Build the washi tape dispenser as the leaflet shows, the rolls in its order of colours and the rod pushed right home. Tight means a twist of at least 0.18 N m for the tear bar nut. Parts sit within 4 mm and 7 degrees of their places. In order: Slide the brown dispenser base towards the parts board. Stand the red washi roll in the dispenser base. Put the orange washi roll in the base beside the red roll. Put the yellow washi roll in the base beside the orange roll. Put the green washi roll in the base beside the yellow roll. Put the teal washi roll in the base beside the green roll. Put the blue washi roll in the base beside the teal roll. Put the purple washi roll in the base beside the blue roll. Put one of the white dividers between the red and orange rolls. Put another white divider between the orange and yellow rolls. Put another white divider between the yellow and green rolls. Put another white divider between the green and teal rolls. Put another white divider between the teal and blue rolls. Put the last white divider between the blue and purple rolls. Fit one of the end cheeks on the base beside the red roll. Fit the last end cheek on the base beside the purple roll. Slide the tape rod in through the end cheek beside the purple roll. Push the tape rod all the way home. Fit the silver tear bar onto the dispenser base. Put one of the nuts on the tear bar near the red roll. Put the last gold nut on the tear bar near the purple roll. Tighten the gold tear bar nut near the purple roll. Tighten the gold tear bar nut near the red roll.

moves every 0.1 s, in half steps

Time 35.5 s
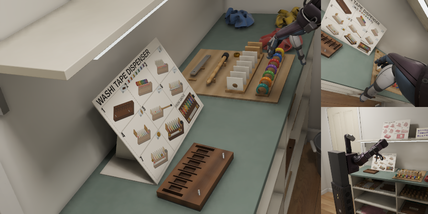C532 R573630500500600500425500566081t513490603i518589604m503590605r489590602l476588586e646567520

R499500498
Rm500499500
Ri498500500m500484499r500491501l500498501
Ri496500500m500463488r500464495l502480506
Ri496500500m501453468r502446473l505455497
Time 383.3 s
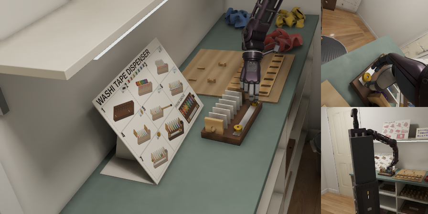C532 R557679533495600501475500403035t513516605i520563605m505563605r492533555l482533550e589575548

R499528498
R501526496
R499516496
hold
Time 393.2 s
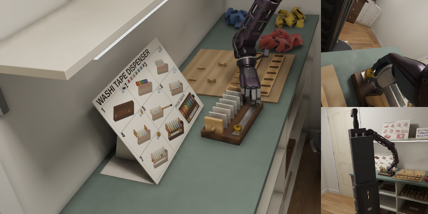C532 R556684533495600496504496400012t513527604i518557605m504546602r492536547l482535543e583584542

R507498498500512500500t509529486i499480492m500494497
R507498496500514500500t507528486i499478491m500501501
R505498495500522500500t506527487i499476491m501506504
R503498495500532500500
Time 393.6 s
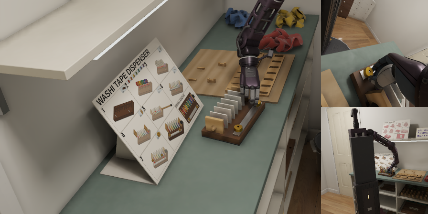C532 R556684533494600497489496401005t514533602i517555605m505546602r492536547l482535543e586583543

R507498496500536500500t505524489m500494497
R511498499500536500500t501517492i500488496m499490496
R505498497500536500500t500513493m499491496
R503500497500536500500t497487506i502505502m501508505r500498508l501497507
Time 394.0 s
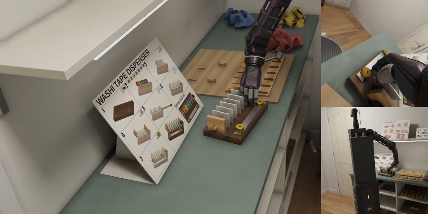C532 R557683533493600498463496407000t515545598i518548604m504538599r492536547l482535543e592582544

R503500497500536500500t497483506i501501501m501511506r500498506l501498505
R503500497500534500500t498484506i501501501
R502502499500522500500t498486505r500500502l500500501
Rt500489503r500500503l500500501
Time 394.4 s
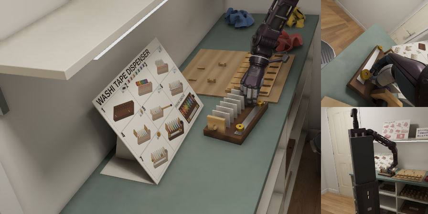C532 R557683533493600500445496416007t511530604i520550605m505549605r492534553l482533548e598581545

Rt501493502
R499500498t502495501r500500504l500500502
Rt502499500
Rt502501500
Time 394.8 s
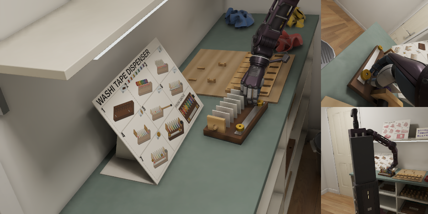C532 R557683533493600500445496416013t512524605i520550605m505549605r492534556l482533550e598581545

Rt502502500
Rt502503500r499500501
R499498498t502504499
R499486498t502504499
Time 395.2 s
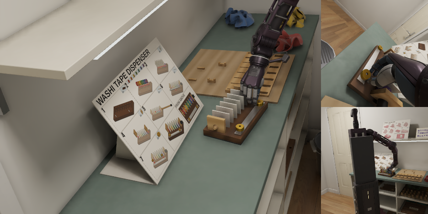C532 R557683533493600500446496416012t512525605i520550605m505549605r491534557l482533550e598581545

R499472496t502505499
R501466496r500500499
R501466496t500501500
R499478498t499500500
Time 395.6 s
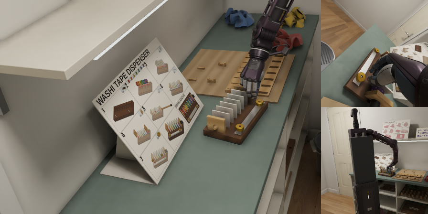C532 R557676533493600500446496416008t514529605i520550605m505549605r491534556l482533550e599574549

R499492498
hold
hold
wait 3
R507502496502500499500t500488500i500512500m500512500
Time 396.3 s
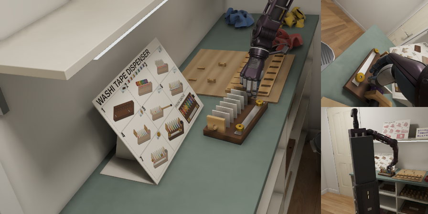C532 R557676533493600500446496416009t513529605i520550605m505550605r491534556l482533550e599574549

R514504493505500497500t500486500i500513500m500514500
R517504492505500497500
R516504494503500497500
R512502495
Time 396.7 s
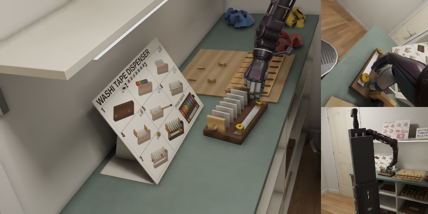C532 R561677532495600502445499416035t513516605i520563605m505563605r491534556l482533550e600573549

hold
hold
hold
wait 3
R499514498
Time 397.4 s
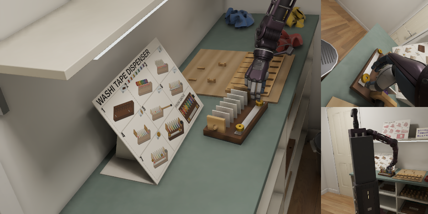C532 R561677532496600502445499416035t513515605i520563605m505563605r491534556l482533550e600573549

R499526498
R498530500
R500526500
R500516498
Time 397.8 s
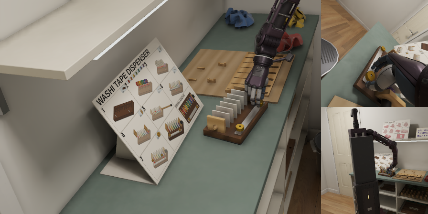C532 R561684532496600502445499416035t513515605i520563605m505563605r491534556l482533550e599579546

hold
hold
hold
R499498498502490499500t500504500i500499500m500499500r501500499
R499498498502478499500t500512498i500495499m500495499r501500498l500500498
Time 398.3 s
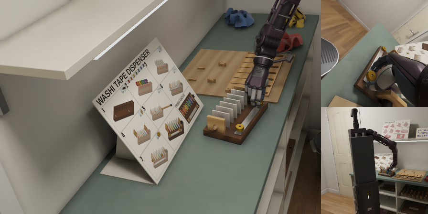C532 R561684532496600503448500415035t513516605i520563605m505563605r491534556l482533550e598579546

R499498498502468500500t500506499i500498500m500498500r500500499l500500499
R499498498500464500500t500498500i500500501l500499500
R499498498500464498500t499495501i500502501l500500501
R499500498500460498500t499495501
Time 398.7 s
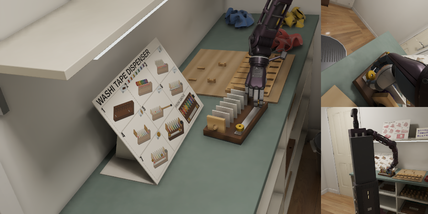C532 R561684532495600502471501404030t513519604i520561606m505561605r491534555l482533550e592579546

R499500496500444500500t500498500m500501500
R499498498500432500500
R500498500500452498500
R500498500500482498500
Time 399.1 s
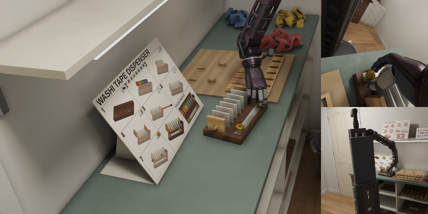C532 R561684532495600500511500401033t513517604i520562606m505562605r491534555l482533550e584580544

hold
hold
hold
hold
hold
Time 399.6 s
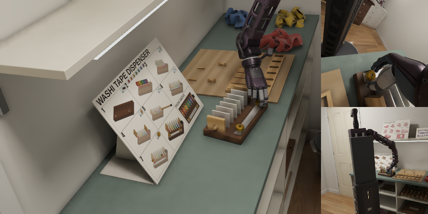C532 R561684532495600500512500401033t513517604i520562606m505562605r491534555l482533550e584580544

R499500496500484500500
R499500496500464502500
R499498498500444502500
R499498496500430500500
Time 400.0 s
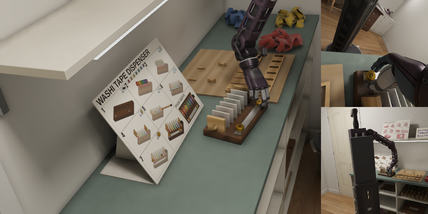C532 R561684532495600499530500405033t513517604i520562606m505562605r491534555l482533550e580581543

R499498496500422498500
R499498498502418499500
R499498498502418500500
R499500496500426500500
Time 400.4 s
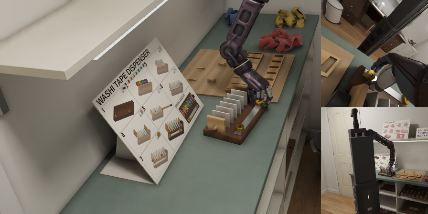C532 R561684532496600496583501444033t513517604i520562606m505562605r491534555l482533550e571581540

R500500498500454498500
hold
R500498498500498500500
hold
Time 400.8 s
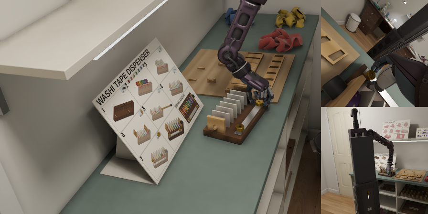C532 R561684532498600495593500462033t513517604i520562606m505562605r491534555l482533550e569582538

hold
hold
hold
hold
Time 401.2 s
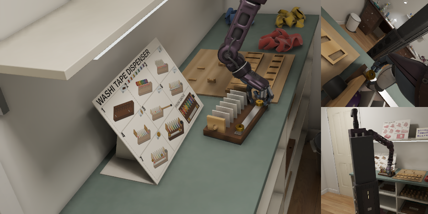C532 R561684532498600495593500462033t513517604i520562606m505562605r491534555l482533550e569582538

R500498498499500496500t500509500i500489499m500491500
R500498498498500491500t500512500i500488499m500489500
R500500498498500493500t500507500i500496500m500494500
Rt501507498i499497499m500500499l501500499
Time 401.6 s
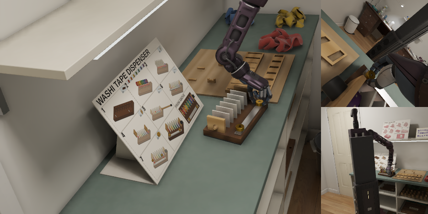C532 R561684532502600494593496462021t512522605i520556606m505555606r491534555l482533550e569583537

Rt502517494i498492497m500496497r500500498l501500498
Rt503521492i498489496m499493496
R500498498t503519493r500500497l501500498
Rt503521492i499485495m500490496l500500498
Rm500491497r500500498
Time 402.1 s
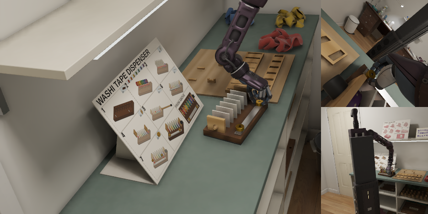C532 R561684531502600494593496462018t512525604i520556605m505554604r492534552l482533547e569583537

Rr500500498l500500498
hold
R502498500500498500500t503522492i497485495r500500498l500501498
R502498500500494500500
R502498499502492500500t504524491i497484495m500491497r500501498l500501498
